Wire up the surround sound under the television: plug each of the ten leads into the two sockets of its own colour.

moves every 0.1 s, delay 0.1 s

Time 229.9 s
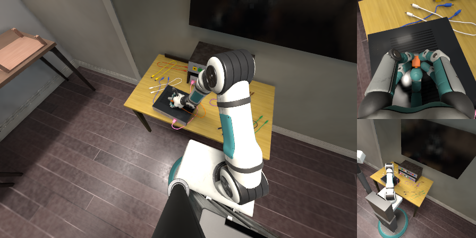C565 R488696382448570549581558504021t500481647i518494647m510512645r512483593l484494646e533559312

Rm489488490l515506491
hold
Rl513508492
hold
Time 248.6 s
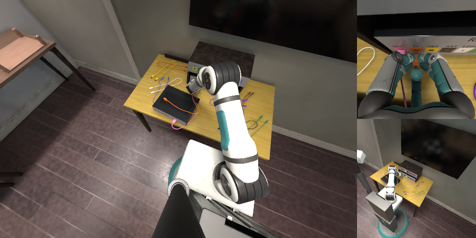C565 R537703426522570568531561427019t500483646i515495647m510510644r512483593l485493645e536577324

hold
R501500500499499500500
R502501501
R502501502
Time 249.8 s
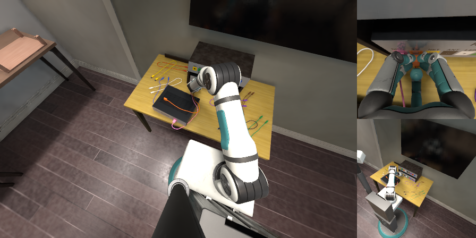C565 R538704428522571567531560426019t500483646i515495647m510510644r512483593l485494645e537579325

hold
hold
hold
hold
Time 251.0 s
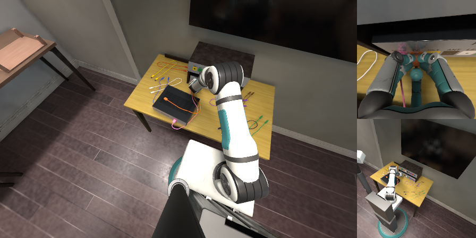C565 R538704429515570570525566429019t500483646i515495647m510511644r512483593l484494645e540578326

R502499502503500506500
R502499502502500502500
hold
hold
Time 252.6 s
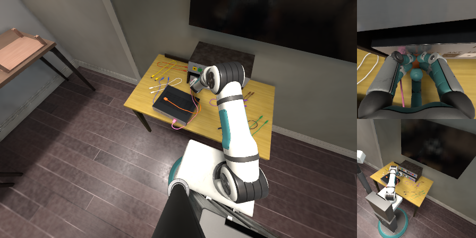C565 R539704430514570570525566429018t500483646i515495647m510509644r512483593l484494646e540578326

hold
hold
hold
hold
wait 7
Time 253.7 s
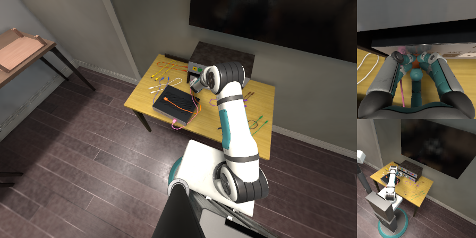C565 R539704430514570570525566429018t500483646i515495647m511509644r512483593l484494646e540578326

hold
hold
hold
hold
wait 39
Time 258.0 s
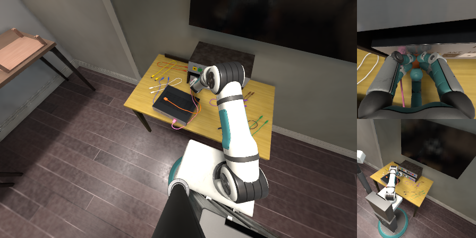C565 R539704430514570570525566429018t500483646i515495647m511509644r512483593l484495646e540578326

hold
hold
hold
hold
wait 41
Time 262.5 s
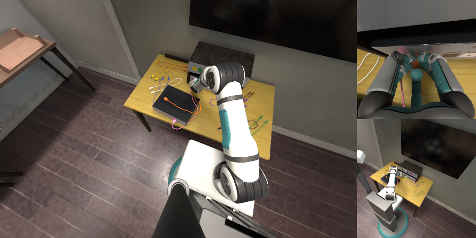C565 R539704430514570570525566429018t500483646i515495647m511509644r512483593l484495646e540578326

hold
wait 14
R500498500498500494500
R499498500495500488500
R499499500496500490500
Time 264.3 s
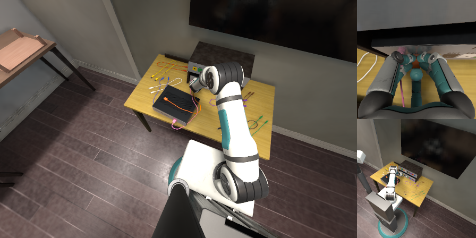C565 R539704430520571568531561427018t500483646i515495647m511509644r512483593l483495646e538579326

R500499499498500495500
hold
hold
Rm491494494l511504495
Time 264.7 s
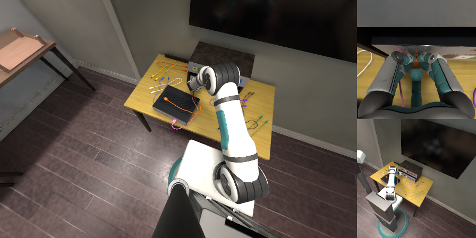C565 R539704430524571566533558426018t500483646i515495647m511509644r512483593l483495646e537580326

Rm502503500l508501500
Rm503505499
Rm504506499l509500499
Rl510501498
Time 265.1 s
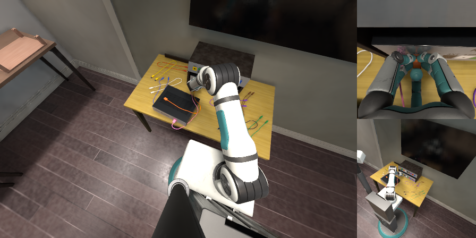C565 R538704430524571567533558426022t500483646i515495647m515513644r512483593l487495648e537580326

Rm498500499l508501497
R501499499m494495499
hold
hold
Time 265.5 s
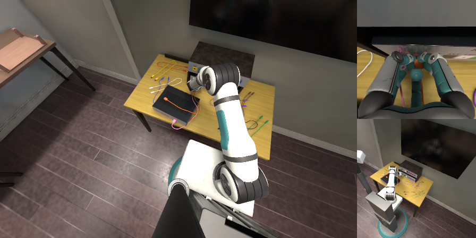C565 R538704430523571566533558426023t500483646i515495647m515514645r512483593l489495648e537580326

Rm494492498l493501500
Rm494491498l491502500
Rm494491497l490504500
Rm495491496l494504499
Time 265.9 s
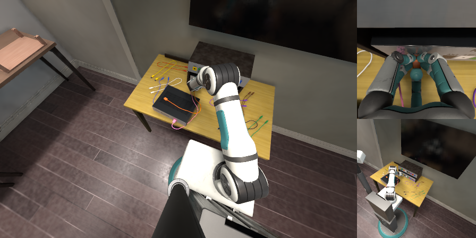C565 R539704430524571566533558426018t500483646i515495647m510508644r512483593l481496648e537580326

Rm500499499l500503498
Rm502503500l509500497
Rl512496498
Rm503503500l511492499
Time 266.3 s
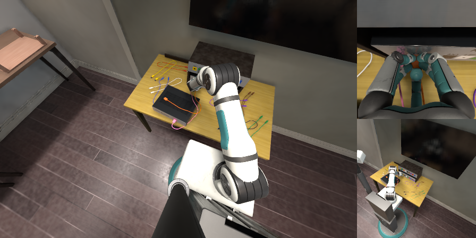C565 R539704430524571566533558426019t500483646i515495647m511510644r512483593l484496646e537580326

Rm502502500l511493499
Rl510497499
Rm500501500l502502500
Rt500501500m497500501l498504500
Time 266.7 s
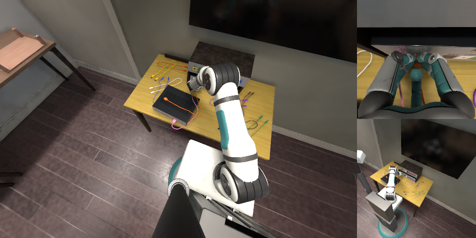C565 R539704430524571566533558426021t500483647i515495647m513511644r512483593l491491647e537580326

Rm496500502l496504499
hold
hold
R499498494m498499500
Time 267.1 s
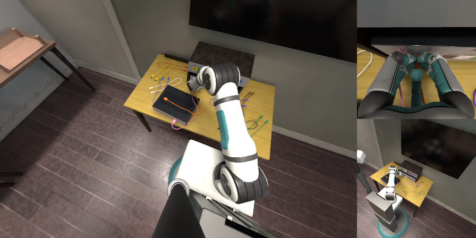C565 R539704430524571566533558426019t500484647i515495647m510512646r512483593l487495646e537580326

R498497489m499500500
R498497487
R498498488499500500500
R500501491494497501500
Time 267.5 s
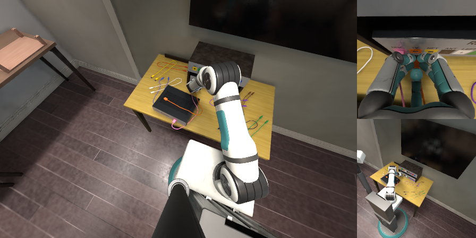C565 R538704426524571566533558426019t500484647i515495647m509512646r512483593l487495646e536577324

R501504494489493502500
R502504497489492503500
R502503498491494502500
R501502498493495502500
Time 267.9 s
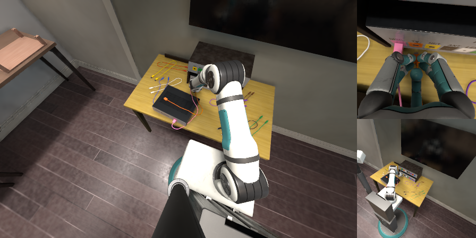C565 R538706424516581557539548421019t500484647i515495647m509512646r512483593l487495646e540576325

R500502497493495502500
R501502497494496501500
R501500498497497501500
hold
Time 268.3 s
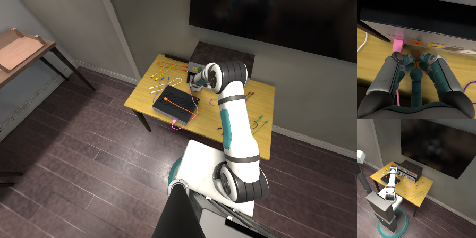C565 R537707424511586551543542420019t500484647i515495647m509512646r512483593l487495646e541577325

hold
hold
Rt500496500i505498500
Rt500490500i508497500
hold
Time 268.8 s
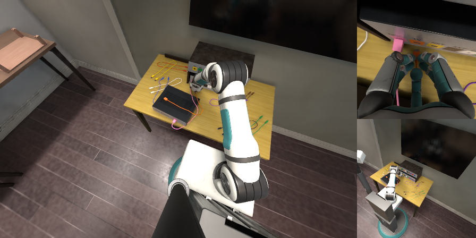C565 R538707424510586551543542420021t500480647i518494646m509512646r512483593l487495646e542576325

Ri507498500
hold
hold
hold
hold
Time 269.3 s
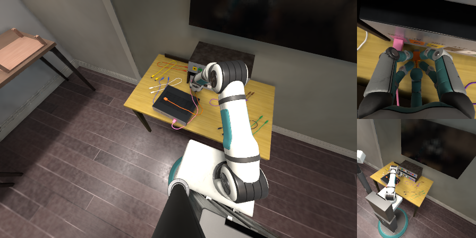C565 R538707423510586551543542420025t500474647i525492646m509512646r512483593l487495646e542576325

hold
R500503498499501500500
R500506498
R500507497499501500500
R500507498
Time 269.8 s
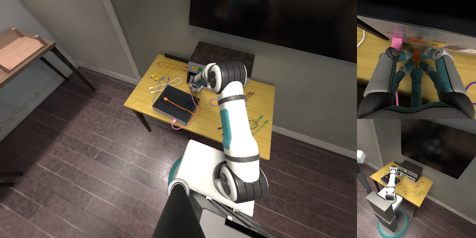C565 R537710423511586549542541419025t500474647i525492647m509512646r512483593l487495646e541578326

R501507499500501500500
R501507500
R501504500
hold
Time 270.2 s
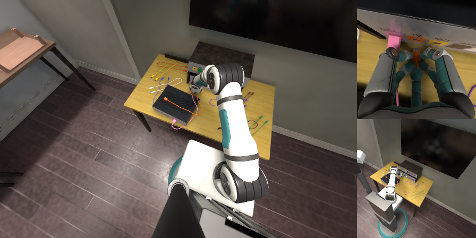C565 R538713423512586549541541418025t500474647i525492647m509512646r512483593l487495646e541581327

hold
hold
hold
Rm491488491l515505490
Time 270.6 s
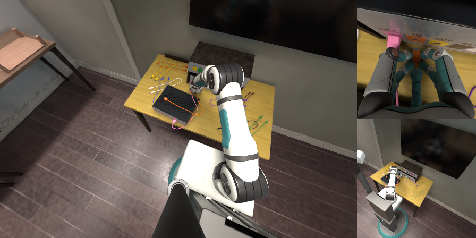C565 R538713423512586549541541419025t500474647i525492647m509512646r512483593l487495646e541581327

hold
Rm491488492l514505491
Rm492490492l513505491
Rm490490492l512506491
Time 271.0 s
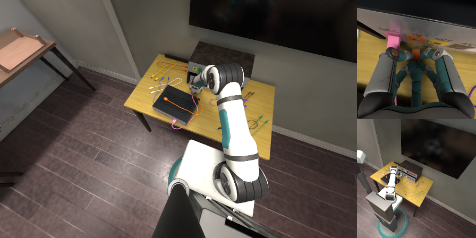C565 R538713423512586549541541419020t500474647i525492647m505504642r512483593l495497642e541581327

Rm490491491
Rl512507491
hold
hold
